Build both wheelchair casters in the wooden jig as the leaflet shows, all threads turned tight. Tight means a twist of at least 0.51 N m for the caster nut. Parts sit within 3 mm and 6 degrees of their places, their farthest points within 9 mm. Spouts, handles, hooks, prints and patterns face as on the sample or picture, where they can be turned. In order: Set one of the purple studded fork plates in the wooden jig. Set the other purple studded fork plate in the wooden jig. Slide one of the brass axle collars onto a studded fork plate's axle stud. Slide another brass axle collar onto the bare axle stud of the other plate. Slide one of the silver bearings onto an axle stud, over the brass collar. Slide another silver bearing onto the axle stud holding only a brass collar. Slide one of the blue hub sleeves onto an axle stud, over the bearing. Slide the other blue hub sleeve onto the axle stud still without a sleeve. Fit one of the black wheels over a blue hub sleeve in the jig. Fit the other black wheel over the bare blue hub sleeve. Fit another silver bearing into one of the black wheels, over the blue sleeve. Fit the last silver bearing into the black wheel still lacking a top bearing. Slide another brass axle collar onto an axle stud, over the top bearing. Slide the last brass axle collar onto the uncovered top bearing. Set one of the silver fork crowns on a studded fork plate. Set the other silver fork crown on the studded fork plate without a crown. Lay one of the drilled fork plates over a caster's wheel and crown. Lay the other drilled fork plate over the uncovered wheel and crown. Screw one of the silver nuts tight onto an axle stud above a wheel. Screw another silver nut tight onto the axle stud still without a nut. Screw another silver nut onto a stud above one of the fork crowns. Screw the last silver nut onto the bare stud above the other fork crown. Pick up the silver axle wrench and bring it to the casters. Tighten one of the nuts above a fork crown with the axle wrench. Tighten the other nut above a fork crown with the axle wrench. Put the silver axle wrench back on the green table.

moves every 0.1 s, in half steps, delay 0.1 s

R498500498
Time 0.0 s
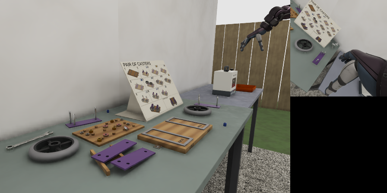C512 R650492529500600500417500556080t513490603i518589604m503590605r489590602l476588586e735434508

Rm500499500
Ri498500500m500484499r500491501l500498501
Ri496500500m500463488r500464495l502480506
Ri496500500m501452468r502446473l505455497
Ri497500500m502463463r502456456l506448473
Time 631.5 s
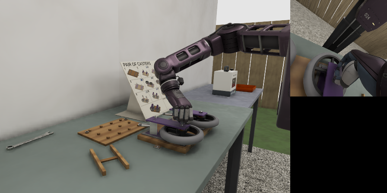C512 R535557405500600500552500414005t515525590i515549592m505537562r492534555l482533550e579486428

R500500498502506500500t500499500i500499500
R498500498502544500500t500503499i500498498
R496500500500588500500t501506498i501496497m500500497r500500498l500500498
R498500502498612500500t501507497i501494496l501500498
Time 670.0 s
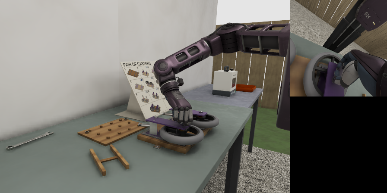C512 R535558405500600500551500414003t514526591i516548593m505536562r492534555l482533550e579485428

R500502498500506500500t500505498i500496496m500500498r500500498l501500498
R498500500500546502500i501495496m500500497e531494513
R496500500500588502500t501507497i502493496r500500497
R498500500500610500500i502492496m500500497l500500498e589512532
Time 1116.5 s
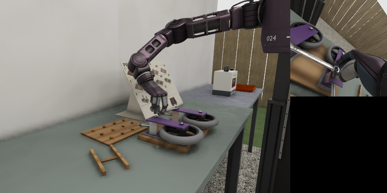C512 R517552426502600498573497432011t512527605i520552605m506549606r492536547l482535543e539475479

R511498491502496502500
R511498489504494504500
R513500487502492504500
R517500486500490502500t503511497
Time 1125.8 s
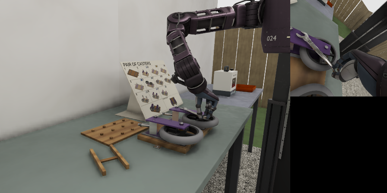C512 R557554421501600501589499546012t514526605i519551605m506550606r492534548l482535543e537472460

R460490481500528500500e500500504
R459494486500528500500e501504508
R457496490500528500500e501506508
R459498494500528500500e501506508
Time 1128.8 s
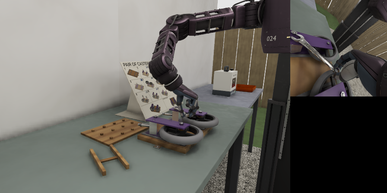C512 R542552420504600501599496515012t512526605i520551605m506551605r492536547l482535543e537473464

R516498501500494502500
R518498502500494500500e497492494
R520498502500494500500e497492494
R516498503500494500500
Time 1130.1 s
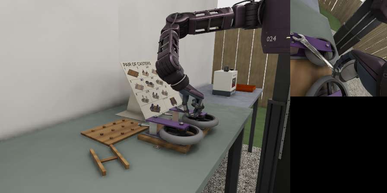C512 R547552421503600501598497522012t513526605i520551605m506551605r492536547l482535543e537471464

R496498496
R496500498500502500500
R496500500m500489495
hold
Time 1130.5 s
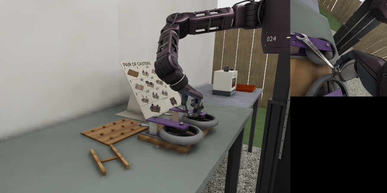C512 R545552420504600501598496521012t514526605i520551605m504550604r492536547l482535543e537471463

hold
R502498500
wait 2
Rt499520493m500488495
R504498498
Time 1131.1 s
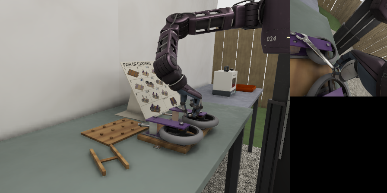C512 R545552420503600501598496521012t514526605i520551605m504550605r492536547l482535543e537471463

R506498495
R507500493500498502500
R507500493
R507498493
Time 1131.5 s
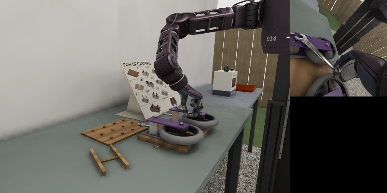C512 R545552420503600501598497521012t513526605i520551605m505551605r492536547l482535543e537471463

R506498495
R504498500500498500500
R502500502
R502500504
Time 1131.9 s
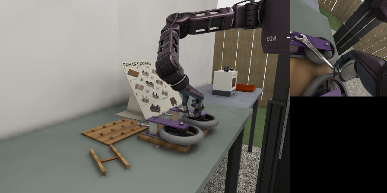C512 R546552419503600501598497522012t513526605i520551605m505551605r492536547l482535543e537471462

hold
R502498500
hold
hold
hold
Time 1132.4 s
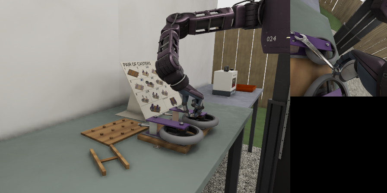C512 R546552420503600501597497522012t513526605i520551605m505551605r492536547l482535543e537471463

R508498501500496500500
R512500501500492500500
R518500502500486500500
R522500504500482500500
R520498504500484500500m499487493
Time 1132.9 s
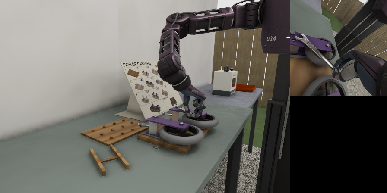C512 R548552420503600501596497528012t513526605i520551605m505551605r492536547l482535543e537471462

R516498505500488500500
R510498505
R504500504
R502500502t499513496i499495499m501492497
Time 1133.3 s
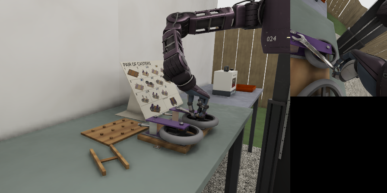C512 R551552421503600501593497536011t513527605i520552605m503549604r492536547l482535543e537471462

hold
Rt498513496
Ri499494498
hold
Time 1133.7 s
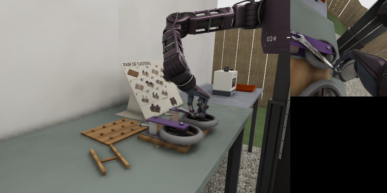C512 R551552422503600501593497536011t513527605i521552606m504549605r492536547l482535543e537471462

hold
hold
R502498502
hold
R502498504
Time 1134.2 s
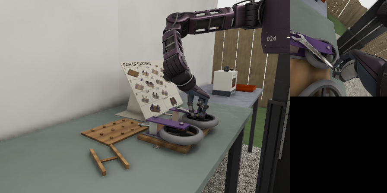C512 R551552422503600501593497536011t513526605i521552605m504549605r492536547l482535543e537471463

R500500504t498515495i498493498m501491496
R501500506t499517494i498492497m501490495
R499500506t499519493i498491497m501489495
R499498506
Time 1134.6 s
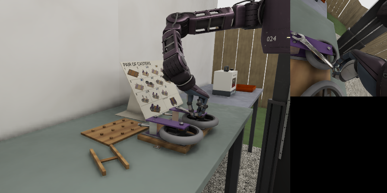C512 R551552423503600501593497536011t513527605i521552605m504549605r492536547l482535543e537471464

R498498504t498519493
hold
R500500504
hold
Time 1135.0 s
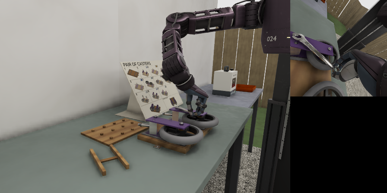C512 R550552423503600501593497536011t514527605i521552605m505549605r492536547l482535543e537471464

hold
hold
R505500506502496500500e499492494
R507500507502494500500
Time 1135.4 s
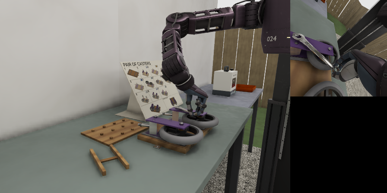C512 R550552424503600501593497536011t514527605i521552605m505549605r492536547l482535543e537471465

R507500511502494500500
R505500512500494500500
R501500510500498502500
R497500506500502502500
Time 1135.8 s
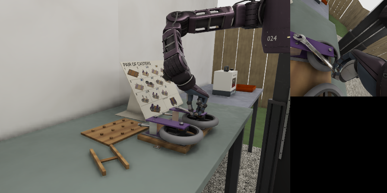C512 R551552425503600501592497539012t512525605i520550605m506549605r492536547l482535543e537470464

R494498505502504500500t500521493i499495498
R492498503502506500500
R494500503
hold
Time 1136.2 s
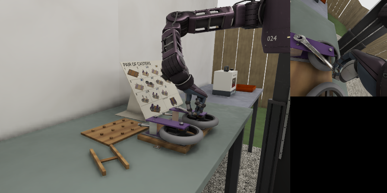C512 R549552425503600502593497536012t512525605i520550605m506550605r492536547l482535543e537470465

hold
hold
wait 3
R504498498
R504498496t501521493
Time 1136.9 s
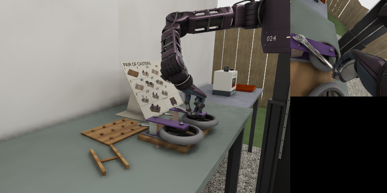C512 R549552425503600502593497536012t512525605i520550605m506550605r492536547l482535543e537470465

hold
hold
hold
R496498498500506500500
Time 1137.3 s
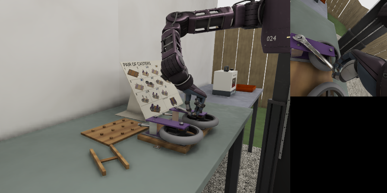C512 R549552425503600502593497536012t513525605i520550605m506550605r492536547l482535543e537470464

R488498497500512500500
R480500496500518500500
R477500494500520500500
R478500496500520500500
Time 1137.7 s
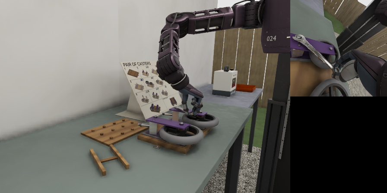C512 R546552424503600501596497527012t513525605i520550605m506550605r492536547l482535543e537471465

R480498496500516502500t501521493m498487493
R486498497500510502500
hold
hold
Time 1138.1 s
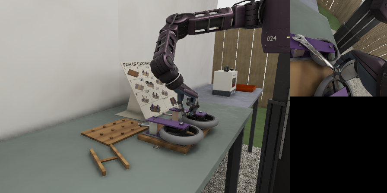C512 R543552424503600501598497517011t513527605i521552605m503550605r492536547l482535543e537471466

Rt501517494i498490497m501488494
hold
R496500500500504500500
R488500499500510500500
R480500500500516500500
